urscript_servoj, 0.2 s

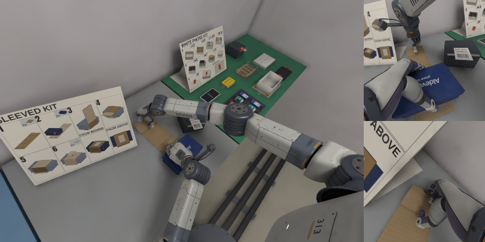R joints 69 15 -84 34 62 -46 31, 756 -192 14, -12 0 -99, 99 -4 -12, 29, tips 16 17 107, 16 79 107, 6 44 75, -10 40 66, -21 39 60. L joints 35 2 -68 92 0 -64 83, 499 -183 58, 8 -48 -88, -100 2 -10, 96, tips 16 18 121, 21 -102 126, 4 -100 126, -13 -100 122, -28 -105 102. Torso joints 783. Base. Camera 358 177 789, 28 -53 -80, -77 -62 15
servoj([1.2014, 0.2541, -1.4685, 0.5958, 1.0862, -0.8059, 0.5409]) # right
rq_move(177) # right
set_thumb([0.016, 0.017, 0.107]) # right
set_index([0.016, 0.079, 0.107]) # right
set_middle([0.006, 0.044, 0.075]) # right
set_ring([-0.010, 0.040, 0.066]) # right
set_little([-0.021, 0.039, 0.060]) # right
servoj([0.6066, 0.0402, -1.1801, 1.6067, 0.0021, -1.1246, 1.4419]) # left
rq_move(0) # left
set_thumb([0.016, 0.018, 0.121]) # left
set_index([0.021, -0.102, 0.126]) # left
set_middle([0.004, -0.100, 0.126]) # left
set_ring([-0.013, -0.100, 0.122]) # left
set_little([-0.028, -0.105, 0.102]) # left
set_torso([0.783])
set_base([0.000, 0.000, 0.0000])

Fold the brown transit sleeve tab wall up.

servoj([1.2077, 0.2869, -1.4713, 0.6603, 1.0724, -0.8294, 0.5732]) # right
rq_move(179) # right
set_thumb([0.016, 0.017, 0.106]) # right
set_index([0.016, 0.076, 0.107]) # right
set_middle([0.006, 0.044, 0.074]) # right
set_little([-0.021, 0.039, 0.059]) # right
servoj([0.5964, 0.0386, -1.1845, 1.5847, -0.0084, -1.1076, 1.4515]) # left
rq_move(20) # left
set_thumb([0.011, -0.014, 0.127]) # left
set_index([0.021, -0.089, 0.128]) # left
set_middle([0.004, -0.093, 0.126]) # left
set_ring([-0.012, -0.097, 0.123]) # left
set_little([-0.028, -0.100, 0.105]) # left
set_base([0.000, 0.000, -0.0002])
